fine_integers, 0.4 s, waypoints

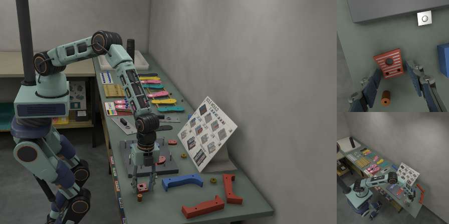R 385 -469 757, -1 -1 -100, 99 11 -1, 54. Base. Camera 169 -1477 1559, 25 87 -41, 97 -24 8
38549,-46867,75749,-20950,-23370,229,5350,0,0,0

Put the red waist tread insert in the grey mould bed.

38525,-46809,75762,-20958,-23371,225,2749,2,-6,-1
